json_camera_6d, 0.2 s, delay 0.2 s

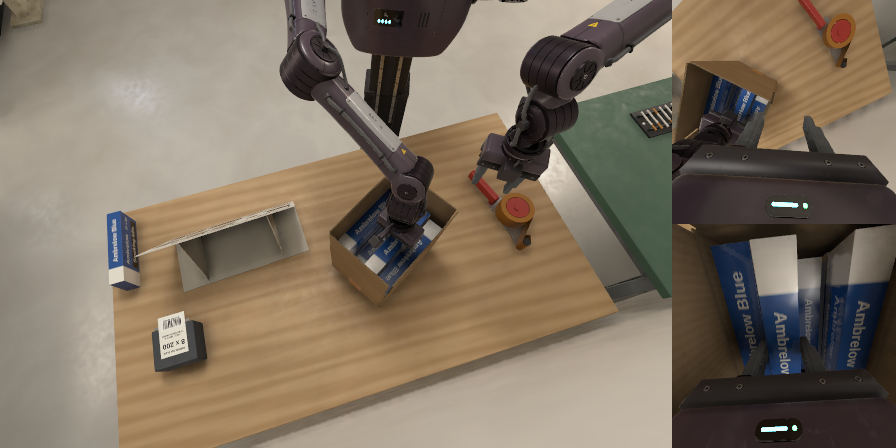R 164 47 917, 7 43 90, -73 -59 34, 44. L 335 -89 721, 3 39 92, 94 31 -16, 56. Base. Camera 1069, -3 -38 -92
{"right": {"position": [0.164, 0.047, 0.917], "rotation": [-0.678, 0.684, -0.270, -0.732, -0.593, 0.336], "gripper": 0.044}, "left": {"position": [0.335, -0.089, 0.721], "rotation": [0.348, -0.867, 0.357, 0.937, 0.312, -0.157], "gripper": 0.056}, "base": [0.000, 0.000, 0.000]}

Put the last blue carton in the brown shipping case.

{"right": {"position": [0.164, 0.047, 0.916], "rotation": [-0.678, 0.684, -0.271, -0.732, -0.592, 0.338], "gripper": 0.056}, "left": {"position": [0.335, -0.089, 0.721], "rotation": [0.348, -0.867, 0.356, 0.937, 0.312, -0.158], "gripper": 0.056}, "base": [0.000, 0.000, 0.000]}
